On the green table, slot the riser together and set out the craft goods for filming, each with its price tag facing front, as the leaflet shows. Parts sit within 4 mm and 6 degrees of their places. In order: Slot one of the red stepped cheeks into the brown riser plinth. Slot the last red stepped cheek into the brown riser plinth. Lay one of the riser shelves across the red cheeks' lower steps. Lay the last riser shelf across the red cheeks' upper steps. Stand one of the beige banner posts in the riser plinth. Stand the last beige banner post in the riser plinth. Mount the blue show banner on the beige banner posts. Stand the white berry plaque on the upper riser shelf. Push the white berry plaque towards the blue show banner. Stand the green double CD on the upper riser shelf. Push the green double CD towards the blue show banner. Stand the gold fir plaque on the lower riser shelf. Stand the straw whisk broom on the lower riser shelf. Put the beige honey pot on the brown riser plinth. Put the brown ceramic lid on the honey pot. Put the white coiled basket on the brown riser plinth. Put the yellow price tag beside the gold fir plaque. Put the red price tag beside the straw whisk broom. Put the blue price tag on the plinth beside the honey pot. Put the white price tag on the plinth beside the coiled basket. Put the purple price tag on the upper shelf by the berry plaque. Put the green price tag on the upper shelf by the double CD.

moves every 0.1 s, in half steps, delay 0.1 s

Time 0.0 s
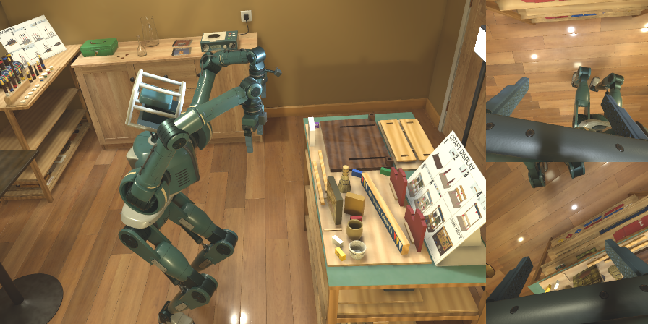C536 R491718579501600500533500594110e425682546 L497723660500600500467500405110e446694709

hold
R500496500 L500496500
R500486500e500486500 L500486500e500486500
R500474500e500470500 L500474500e500472500
R500462500e500460500 L500462500e500460500
R500452500e502460501 L500452500e500456497
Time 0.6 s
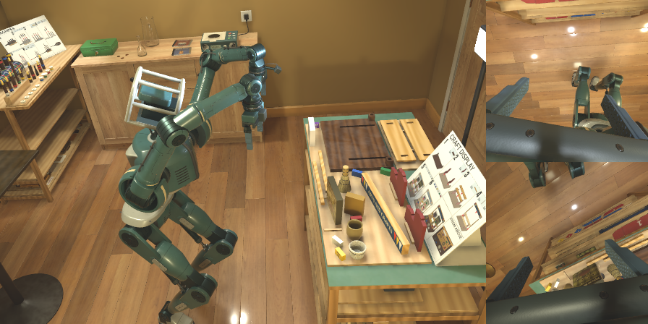C536 R491713579501600500533500594110e425679546 L497719660500600500467500405110e446691709

R500446500e503460503 L500446500e500454497
R500454500e502460501 L500454500e500458497
R500460500e500460500 L500460500e500458500
R500460500e500458500 L500460500e500460500
R500458500e500458500 L500458500e500458500
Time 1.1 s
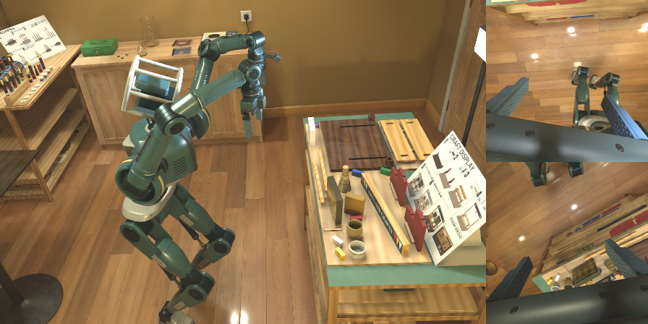C536 R491701579501600500533500594110e426668546 L497706660500600500467500405110e446679708

R500460500e500458500 L500460500e500458500
R500462500e500458500 L500462500e500460500
R500460500e500458500 L500460500e500460500
R500458500e500458500 L500458500e500460500
R500458500e500458500 L500458500e500458500
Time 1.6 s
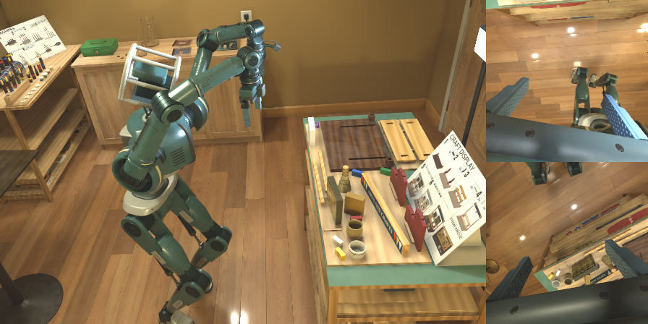C536 R491689579501600500533500594110e426657546 L497695660500600500467500405110e446668708

R500460500e500458500 L500460500e500460500
R500466500e500458497 L500466500e500462503
R500478500e498462496 L500478500e500470506
R500490500 L500490500
L500498500
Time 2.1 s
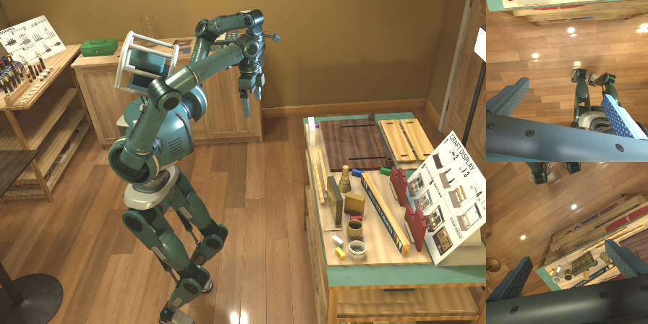C536 R491681579501600500533500594110e426646546 L497686660500600500468500405110e446657709

hold
hold
hold
hold
B504503506
B512507515
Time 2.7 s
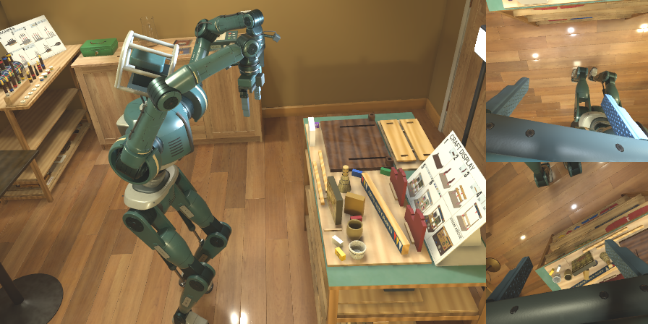C536 R491681579501600500533500594110e425645546 L497686660501600500468500405110e446657709

B521513527
B530518537
B537523547
B543528556
B547532563
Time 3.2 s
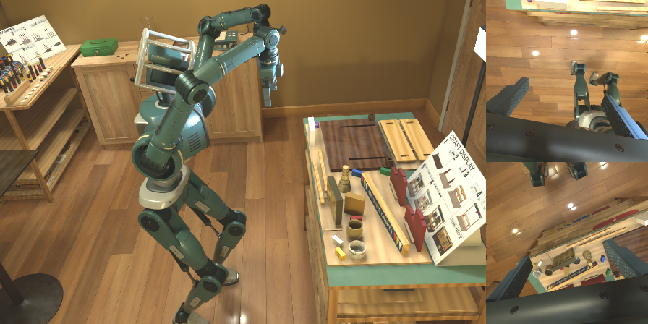C536 R511681597501600500521500598110e446645553 L506686678501600500480500402110e449657718

B551534568
B554536572
B557538575
B557539575
B556538574
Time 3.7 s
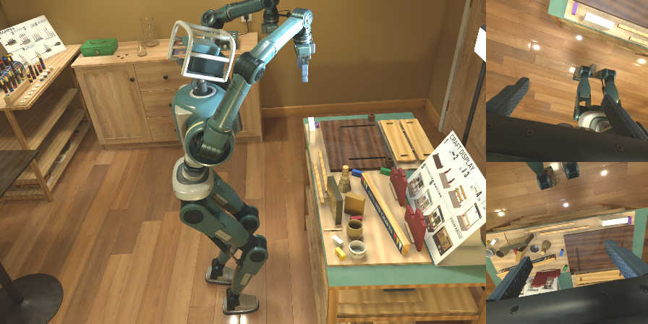C536 R543681640501600500494500600110e491645580 L517686716501600500507500400110e451657740

B553536571
B550534567
B546531561
B541527554
B535522545
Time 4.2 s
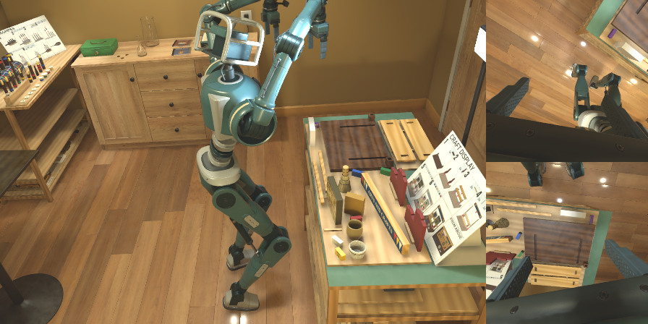C536 R562681687500600500469500595110e527645618 L517686755501600500532500405110e447657761

B527517535
B519511525
B510506514
hold
hold
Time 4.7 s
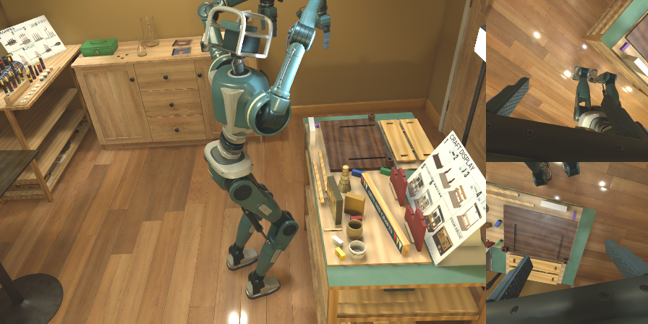C536 R565681707500600500460500592110e540645638 L515686770501600500541499409110e444657771

hold
hold
hold
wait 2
R501500498
R505500497500502500500
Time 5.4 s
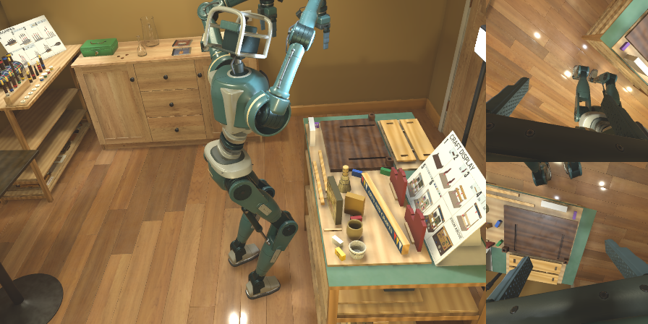C536 R565681706500600501460500592110e540645637 L514686770501600500541500409110e444657771

R515500489500506500500
R525498477502512501500
R537500466502518501500e529504467
R549500455503524503500e536508457
R558504444503528503500e540512450
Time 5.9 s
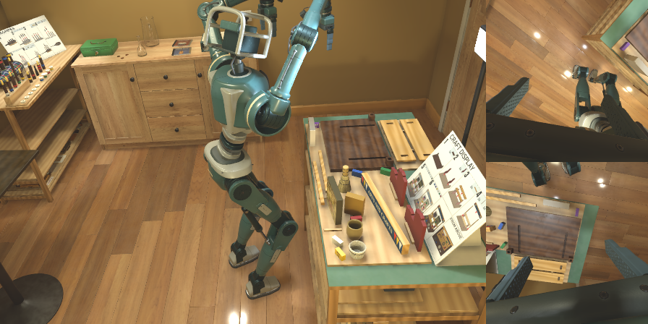C536 R570681702500600501468499595110e543645633 L514686770501600500541500409110e444657771

R564508434503532503500e541514443
R569512425503536503500e543518434
R576518415503540503500e544524427
R579526404503544503500e546532421
R580534397502546501500e543540416
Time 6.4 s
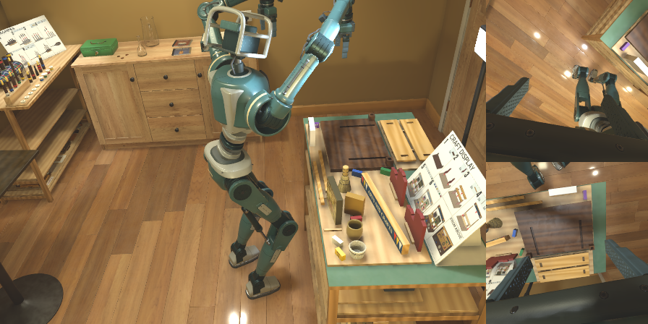C536 R589683683498600505499495600110e555650617 L514686770501600500541500409110e444657771

R576542389500550503500e539546412
R572552382502552504500e534552408
R566558377502554504500e527560404
R561564373499556504500e518564408
R551570373497556503500e509566410
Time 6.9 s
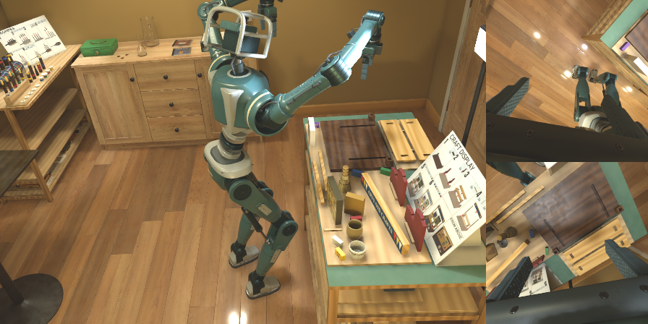C536 R609695653498600508545493589110e565663592 L514686770501600500541500409110e444657771

R541574372497556503500e500570411
R531574374497556503500e491570416
R522576376496554502500e483566422
R511574383494552500500e476566427
R503570389496550502500e472564434
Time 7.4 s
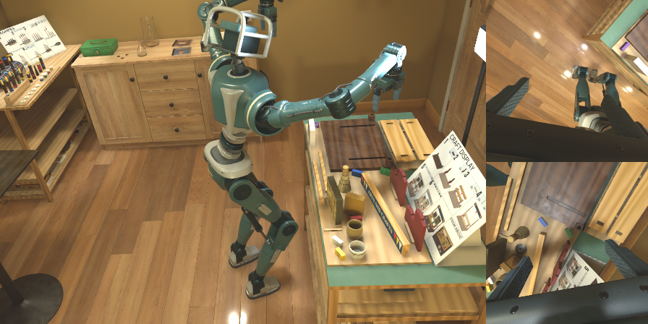C536 R620715618499600507584497554110e564682569 L514686770501600500541500409110e444657771

R496566397496546502500e470558443
R491562406493542502500e466552450
R488552416494538500500e467544459
R486544430494532500500e470540467
R486536443494528500500e472528474
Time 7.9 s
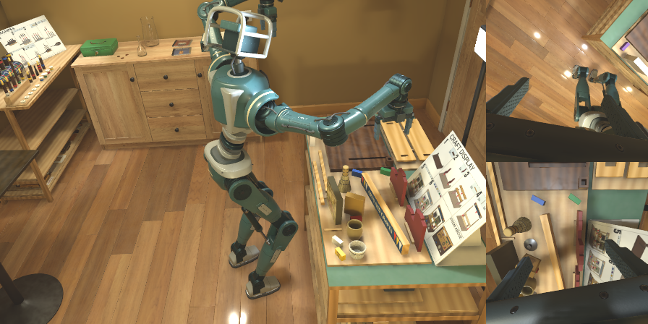C536 R619732591500600503599499515110e555697554 L514686770501600500541500409110e444657771

R486528454496522502500e476520479
R490520468497514500500e483516486
R494512482497508500500e491512492
R498504493
hold
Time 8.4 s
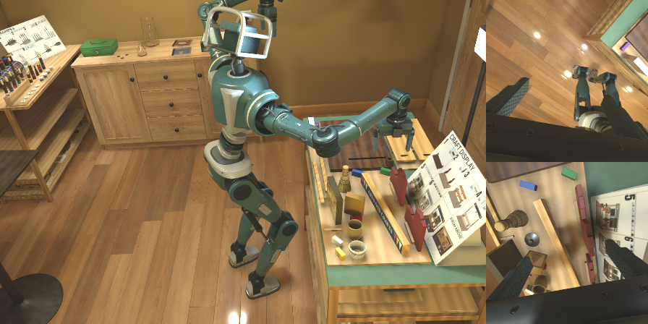C536 R617739580500600500600500497110e550703549 L514686770501600500541500409110e444657771

hold
R510480501500500500460
R521462500500500500460
R538466501501500498460
R550486500501500498460
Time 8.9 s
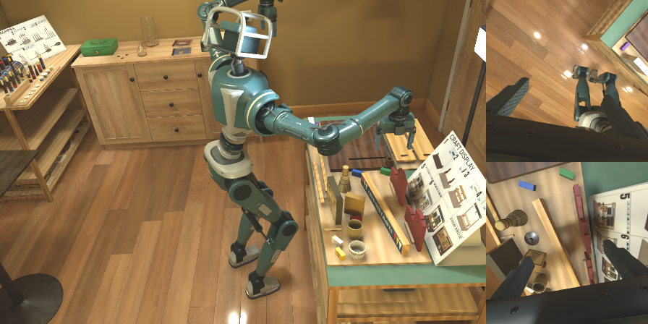C536 R619735580500600500600500496100e552701550 L514686770501600500541500409110e444657771

R552516500500500500460
R544542501500500500460
R524566500501502498460
R507580498501502498464
R497574497
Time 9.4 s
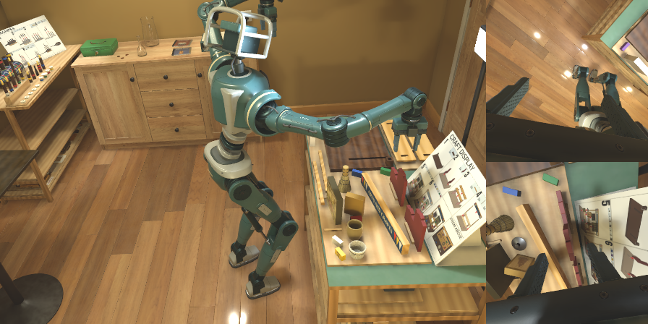C536 R630741580500600501600500496055e559699556 L514686770501600500541500409110e444657771

R494556500
R496530502
hold
R500500500
hold
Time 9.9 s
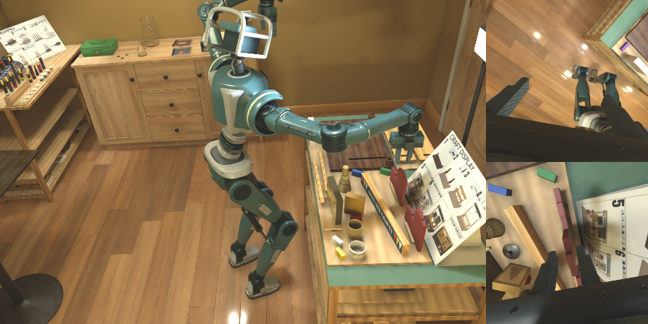C536 R629754580501600501600499495028e558703554 L514686770501600500541500409110e444657771

R500504500
R500528500
R500552500
R501566498
R500566500e502506501
R500554500
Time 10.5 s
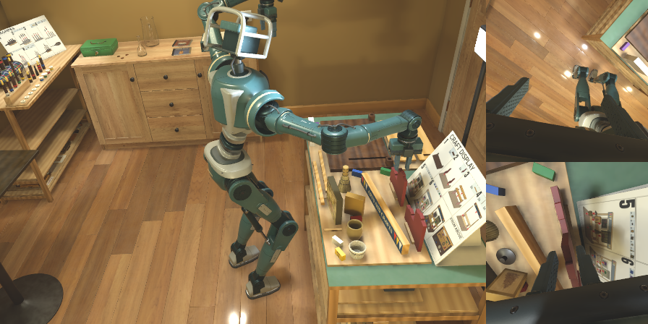C536 R629763580501600501600500495028e558705554 L514686770501600500541500409110e444657771

R502540501
R500532500
R500524500
R500512500
hold
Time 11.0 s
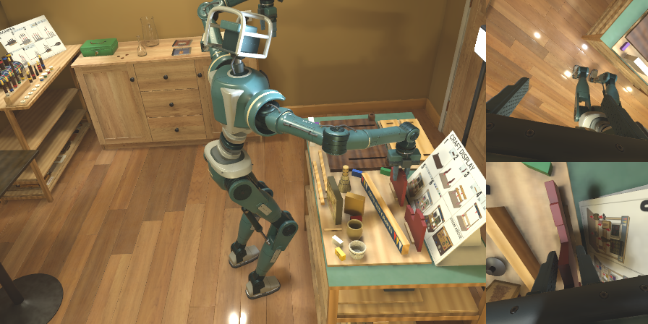C536 R630774580501600501600499495028e559706555 L514686770501600500541500409110e444657771

hold
R500500500500500500479
hold
hold
hold
